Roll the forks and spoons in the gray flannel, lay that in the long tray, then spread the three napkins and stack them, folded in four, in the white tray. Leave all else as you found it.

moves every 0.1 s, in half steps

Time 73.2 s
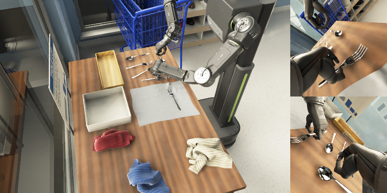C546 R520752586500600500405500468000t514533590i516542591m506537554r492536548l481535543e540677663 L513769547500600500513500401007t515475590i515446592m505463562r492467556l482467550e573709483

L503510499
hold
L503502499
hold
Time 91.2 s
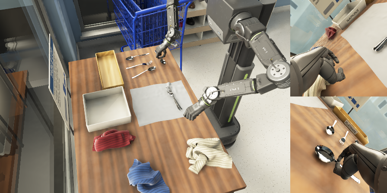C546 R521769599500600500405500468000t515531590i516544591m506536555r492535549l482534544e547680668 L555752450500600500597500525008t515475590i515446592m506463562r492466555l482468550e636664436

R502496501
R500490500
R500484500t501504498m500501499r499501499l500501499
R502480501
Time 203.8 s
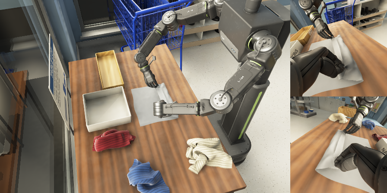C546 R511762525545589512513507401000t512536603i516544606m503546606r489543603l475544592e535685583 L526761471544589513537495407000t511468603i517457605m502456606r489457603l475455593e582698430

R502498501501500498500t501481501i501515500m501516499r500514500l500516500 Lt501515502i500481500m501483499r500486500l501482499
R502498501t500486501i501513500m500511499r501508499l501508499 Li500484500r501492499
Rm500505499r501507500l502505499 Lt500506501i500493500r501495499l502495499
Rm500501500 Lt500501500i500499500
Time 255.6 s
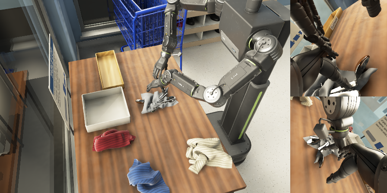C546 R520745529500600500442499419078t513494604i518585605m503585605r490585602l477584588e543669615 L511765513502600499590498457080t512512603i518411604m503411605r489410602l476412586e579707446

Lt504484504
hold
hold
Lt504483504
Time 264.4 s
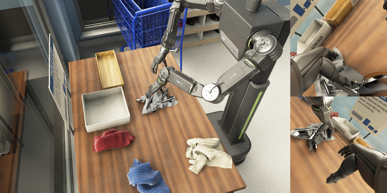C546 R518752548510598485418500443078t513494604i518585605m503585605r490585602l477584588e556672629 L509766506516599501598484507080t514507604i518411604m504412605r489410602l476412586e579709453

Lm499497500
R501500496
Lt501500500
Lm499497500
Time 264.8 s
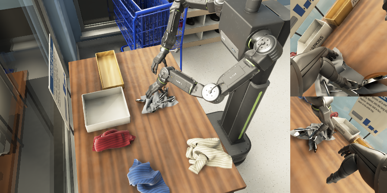C546 R518752548510598485418500443078t513494604i518585605m503585605r490585602l477584588e556672629 L509766506516599501598484507080t513511603i518411604m503411605r489410602l476412586e579709453

hold
Lt499500500m499496500
hold
hold
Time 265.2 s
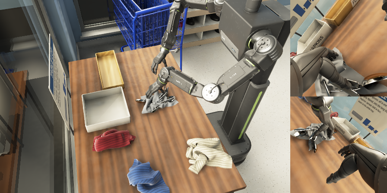C546 R518752548510598485418500443078t513494604i518585605m503585605r490585602l477584588e556672629 L509766506516599501598484507080t513511603i518411604m503411605r489410602l476412586e579709453

Lt500498501i500501500m500498500r500502500
L501506496t500490501i500506501m500505500r500507500l500504502
L499506496500498500500i500511501m500511500r500512500l500509505
L495504496i500507501m500512500r500511500
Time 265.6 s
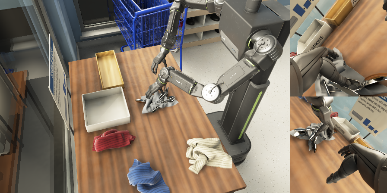C546 R518752548510598485418500443078t513494604i518585605m503585605r490585602l477584588e556672629 L509766506516599501598484508075t513503604i518417605m503414605r489417602l476416588e579709453

L495504496499500504500t500494500i500505500m500507500r500506500l500506503
L495502496500500506500i500504500m500506500r500503500
L495504496499500510500t500493501i500502500m500501501r500504500l500504501
L497504497499500516500t500485500i499506500m500504500r500505500l500505501
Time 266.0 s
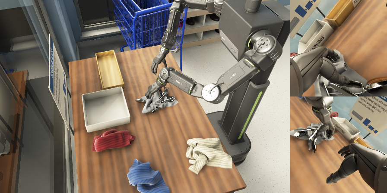C546 R518752548510598485418500443078t513494604i518585605m503585605r490585602l477584588e556672629 L508767506513599501599487508062t513498604i518423605m503423605r489424602l477423591e579710453

L501508498499500523500t499499500i500501500m500502500r500500501l501500500
L503508499499500523500r500498500l501499500
L504506499498500520500
L503504499t500503500i500498500l500499500
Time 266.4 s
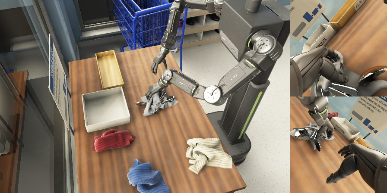C546 R518752548510598485418500443078t513494604i518585605m503585605r490585602l477584588e556672629 L507768505501600500600499508058t512496604i518425605m504425605r489424602l477423591e582712452

L503502499500500506500
Le497496497
Lt501501500
hold
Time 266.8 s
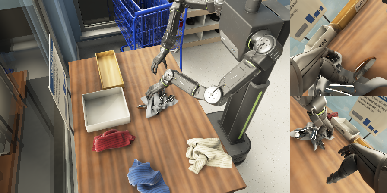C546 R518752548510598485418500443078t513494604i518585605m503585605r490585602l477584588e556672629 L507768505498600500600502508059t512496604i518424605m503425605r489424602l477423591e582712451

hold
Lt501501500
Lt501497500i500503500m500503500r500504500l500503501
Lt501495500i500504500m500505500r500506500l500505501
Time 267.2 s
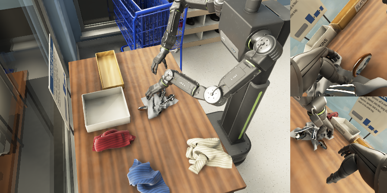C546 R518752548510598485418500443078t513494604i518585605m503585605r490585602l477584588e556672629 L507768505499600500600501508059t512496604i518424605m503425605r489425602l477424591e582712451

Li500504500m500505500l500505500
Lt501494500i500504500m500505500r500505500l499503500
Li500505500m500505500r500505500l499500499
Lt501494500m500505500r500505500l499498498
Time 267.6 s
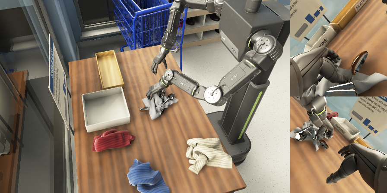C546 R518752548510598485418500443078t513494604i518585605m503585605r490585602l477584588e556672629 L507768505499600500600501508049t512493604i518430605m504432605r489432602l478432594e582712451

Lt501494500i500505500m500505500r500505500
Lt501494500i500505500m500505500r500505500
Li500505500m500505500r500505500l500502499
Lt501495500i500505500m500505500r500505500l500505500
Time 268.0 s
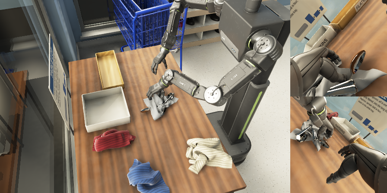C546 R518752548510598485418500443078t513494604i518585605m503585605r490585602l477584588e556672629 L507768505499600500600501508040t512489604i518436605m504438605r489438602l477430591e582712451

Lt501495500i500506500m500505500r500505500l500506500
Lt501495500i500506500m500505500r500504500l500506500
Lt501495500i500506500m500505500r500504500l500506500
Lt501495500i500506500m500505500r500504500l500506500
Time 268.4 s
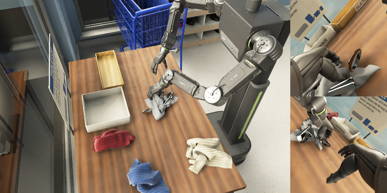C546 R518752548510598485418500443078t513494604i518585605m503585605r490585602l477584588e556672629 L507768505499600500600501508030t512486604i518443606m504444605r489443602l477438591e582712451

Lt501495500i500506500m500505500r500504500l500505500
Lt501495500i500506500m500505500r500504500l500505500
Lt501495500i500506500m500505500r500504500l500505500
Lt501495500i500506500m500505500r500504500l500505500
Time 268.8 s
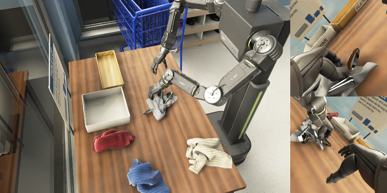C546 R518752548510598485418500443078t513494604i518585605m503585605r490585602l477584588e556672629 L507768505498600500600502508020t512483604i518450606m504450605r489448602l477445592e582712451

Lt501494500i500506499m500505500r500505500l500505500
Lt501494500i500507499m500505500r500505500l500505500
Lt501494500i500506499m500505500r500505500l500505500
Lt501493500m500505500r500505500l500505500
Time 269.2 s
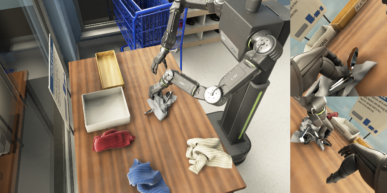C546 R518752548510598485418500443078t513494604i518585605m503585605r490585602l477584588e556672629 L507768505498600500600502508011t512480604i518457605m504455605r489453602l477450592e582712451

Lt501493500i500504499m500505500r500505500l500505500
Lt501493500m500505500r500505500l500505500
Lt501493500r500505500l500505500
Lt501492500l501505500
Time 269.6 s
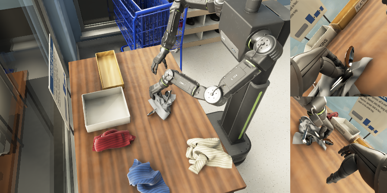C546 R518752548510598485418500443078t513494604i518585605m503585605r490585602l477584588e556672629 L507768505498600500600502508000t512474605i518461604m503461606r489460602l476457592e582712451

Lt501492500
Lt501490497m500503498
Lt503477491i499509496m501506496
Lt504467483i498515492m501509494
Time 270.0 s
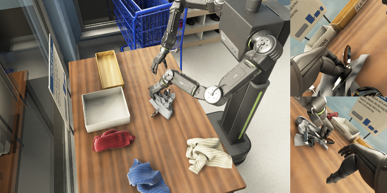C546 R518752548510598485418500443078t513494604i518585605m503585605r490585602l477584588e556672629 L507768505498600500600502508000t513470605i519461604m504461606r489462602l477460592e582712451

Lt504467482i497515492m501510494
hold
Li497515492
L503504499
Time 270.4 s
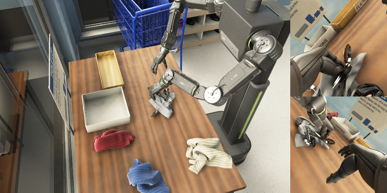C546 R518752548510598485418500443078t513494604i518585605m503585605r490585602l477584588e556672629 L507768506498600500600502508000t512467604i517462604m503461606r489462602l477461592e582712451

hold
hold
hold
hold
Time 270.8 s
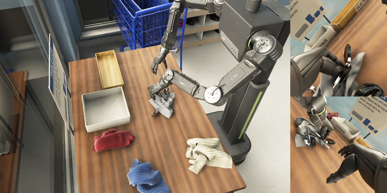C546 R518752548510598485418500443078t513494604i518585605m503585605r490585602l477584588e556672629 L507768506498600500600502508000t512467604i518462604m503461606r489462602l477461592e582712451

hold
hold
hold
hold
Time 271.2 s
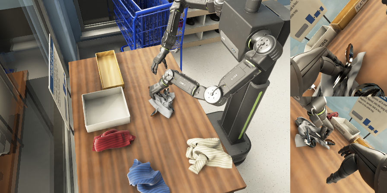C546 R518752548510598485418500443078t513494604i518585605m503585605r490585602l477584588e556672629 L507768506498600500600502508000t512467604i518462604m503461606r489462602l477461592e582712451

hold
hold
hold
hold
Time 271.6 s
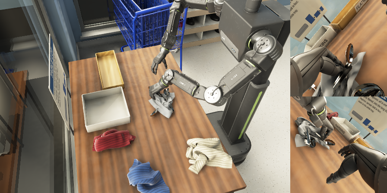C546 R518752548510598485418500443078t513494604i518585605m503585605r490585602l477584588e556672629 L507768506498600500600502508000t512467604i518462604m503461606r489462602l477461592e582712451

hold
hold
hold
hold
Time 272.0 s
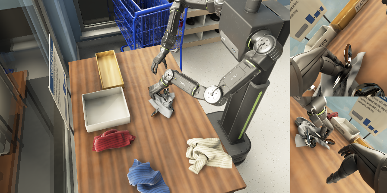C546 R518752548510598485418500443078t513494604i518585605m503585605r490585602l477584588e556672629 L507768506498600500600502508000t512467604i518462604m503461606r489462602l477461592e582712451

hold
hold
hold
hold
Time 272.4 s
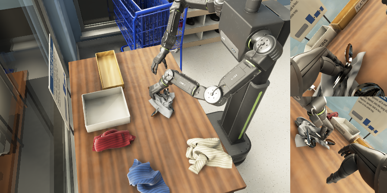C546 R518752548510598485418500443078t513494604i518585605m503585605r490585602l477584588e556672629 L507768506498600500600502508000t512467604i518462604m503461606r489462602l477461592e582712451

hold
hold
hold
hold
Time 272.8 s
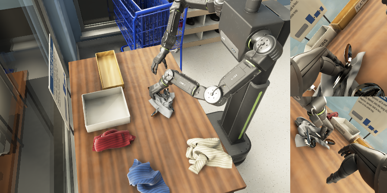C546 R518752548510598485418500443078t513494604i518585605m503585605r490585602l477584588e556672629 L507768506498600500600502508000t512467604i518462604m503461606r489462602l477461592e582712451

hold
hold
hold
hold
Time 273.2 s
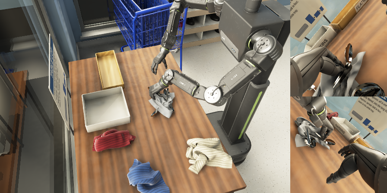C546 R518752548510598485418500443078t513494604i518585605m503585605r490585602l477584588e556672629 L507768506498600500600502508000t512467604i518462604m503461606r489462602l477461592e582712451

hold
hold
hold
hold
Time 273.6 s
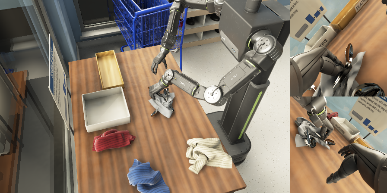C546 R518752548510598485418500443078t513494604i518585605m503585605r490585602l477584588e556672629 L507768506498600500600502508000t512467604i518462604m503461606r489462602l477461592e582712451

hold
hold
hold
hold
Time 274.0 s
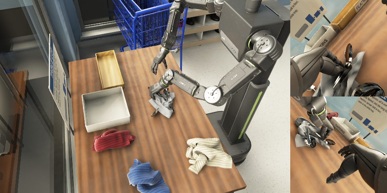C546 R518752548510598485418500443078t513494604i518585605m503585605r490585602l477584588e556672629 L507768506498600500600502508000t512467604i518462604m503461606r489462602l477461592e582712451

hold
hold
hold
hold
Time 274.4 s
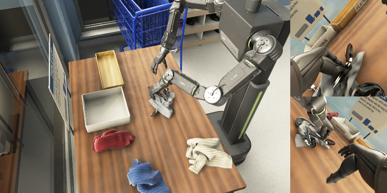C546 R518752548510598485418500443078t513494604i518585605m503585605r490585602l477584588e556672629 L507768506498600500600502508000t512467604i518462604m503461606r489462602l477461592e582712451

hold
hold
hold
hold
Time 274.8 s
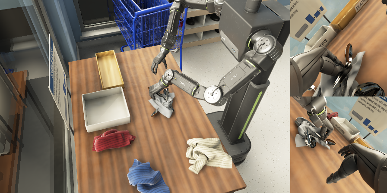C546 R518752548510598485418500443078t513494604i518585605m503585605r490585602l477584588e556672629 L507768506498600500600502508000t512467604i518462604m503461606r489462602l477461592e582712451

hold
hold
hold
hold
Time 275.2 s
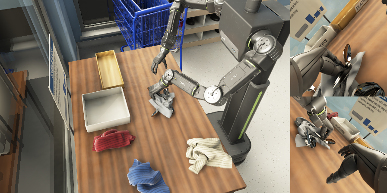C546 R518752548510598485418500443078t513494604i518585605m503585605r490585602l477584588e556672629 L507768506498600500600502508000t512467604i518462604m503461606r489462602l477461592e582712451

hold
hold
R497498495500498500500t500502500i500497500m500499500r500498500l500498501 L503502497502500501500
R491498489498494499500t500508500i500491500m500493500r500493500l500494503 L503502497506500500500
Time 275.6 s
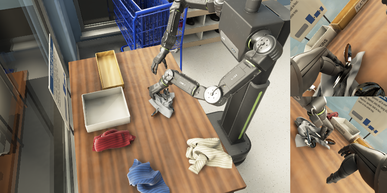C546 R518752548510598485418500443077t513495604i518584605m503585605r490585602l477584588e556672629 L507768506498600500600502508000t512467604i518462604m503460606r489462602l477461592e582712451

R480500479497490497500t500512500i500487500m500488500r500488500l500489504e472488476 L503502497512500502500
R468500470496486494500t500511500i500487500m500488500r500488500l500489503 L502500494518500502500
R456500460492480491500t499509500i500494500m500489500r500490500 L502498492525500502500
R450498454490478491500i500496500m500495500r500495500l500496500 L502496492527500502500
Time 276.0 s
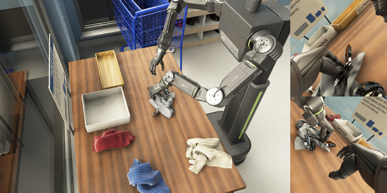C546 R514752543514598484422501437050t513507605i518569605m503571605r490571602l477571592e550670624 L507768505497600509600502508000t512467604i518462604m503460606r489462602l477461592e583712449

R449496456492478493500t500503500m500500499r500497500 L502496492527500502500
R452494461493482496500t501512499i500492500m500498500e444454427 L504496495525500502500
R454494466495484496500t500502500i500499500m500499500e461480441 L504496495523500501500
R454496462493484496500t501510499i500495500m500495500e480526460 L503494497525500502500
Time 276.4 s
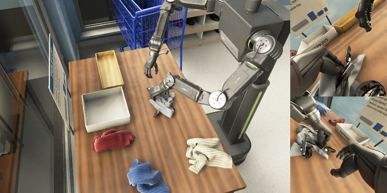C546 R505752537521596481430501428038t513516604i518564605m503568605r490568602l477569592e541663612 L507767505497597523600502508000t512467604i518462604m503460606r489462602l477461592e587713445

R456500456492482493500t500495500i500503500m500499500 L503494497524502504500
R465504453492482493500 L501496496522502503500
R477506455491486495500 L501496496518500502500
R491510457494490498500m500501500
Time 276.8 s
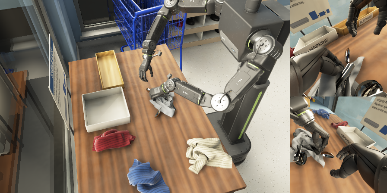C546 R499753529526594480438501422042t513512604i518567605m503567605r490568602l477569592e539672607 L507767505496594535600502508000t512467604i518462604m503460606r489462602l477461592e589714442

R500514460
R509518461
R512520464
R511518466
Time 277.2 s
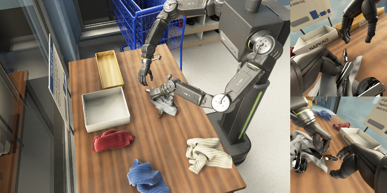C546 R499755523527594479440500420044t513511604i518567605m503568605r490568602l477569592e538676602 L507766505495593537600502508000t512467604i518462604m503460606r489462602l477461592e589714442

R510514470
R508510475
R508508484
R505504491
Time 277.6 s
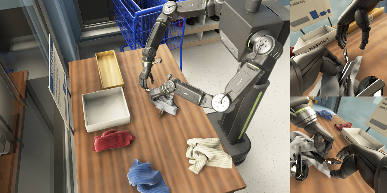C546 R500758519527594479439500420044t513511604i518567605m503568605r490568602l477569592e537677598 L507766505495593537600502508000t512467604i518462604m503460606r489462602l477461592e589714442

hold
hold
hold
R503498499
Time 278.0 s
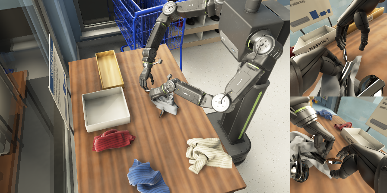C546 R500758518527594479439500420044t513511604i518567605m503568605r490568602l477569592e537677598 L507766505495593537600502508000t512467604i518462604m503460606r489462602l477461592e589714442

hold
R503496499
hold
hold
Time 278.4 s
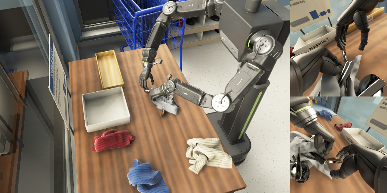C546 R500758518527594479439500420044t513511604i518567605m503568605r490568602l477569592e537677598 L507766505495593537600502508000t512467604i518462604m503460606r489462602l477461592e589714442

hold
hold
hold
hold
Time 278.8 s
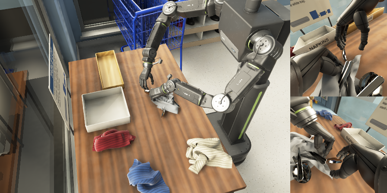C546 R500758518527594479439500420044t513511604i518567605m503568605r490568602l477569592e537677598 L507766505495593537600502508000t512467604i518462604m503460606r489462602l477461592e589714442

hold
hold
hold
hold
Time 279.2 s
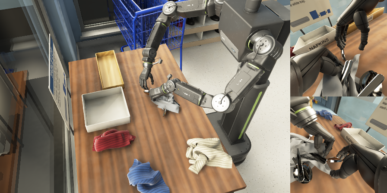C546 R500758518527594479439500420044t513511604i518567605m503568605r490568602l477569592e537677598 L507766505495593537600502508000t512467604i518462604m503460606r489462602l477461592e589714442

hold
hold
hold
hold
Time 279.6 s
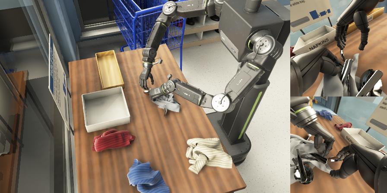C546 R500758518527594479439500420044t513511604i518567605m503568605r490568602l477569592e537677598 L507766505495593537600502508000t512467604i518462604m503460606r489462602l477461592e589714442

hold
hold
hold
hold
